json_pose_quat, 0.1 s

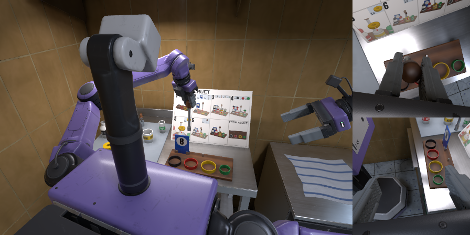R 378 -322 341, -7 84 -53, 98 15 11, 94. L 554 46 288, 36 -12 -93, -34 -94 -1, 26. Base. Camera -185 -207 648, 80 35 -48, 38 -92 -3
{"right": {"position": [0.378, -0.322, 0.341], "rotation": [0.336, -0.550, -0.681, -0.348], "gripper": 0.094}, "left": {"position": [0.554, 0.046, 0.288], "rotation": [0.031, 0.966, -0.169, 0.191], "gripper": 0.026}, "base": [0.000, 0.000, 0.000]}

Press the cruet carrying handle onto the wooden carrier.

{"left": {"position": [0.539, -0.016, 0.269], "rotation": [0.041, 0.958, -0.211, 0.189], "gripper": 0.000}}
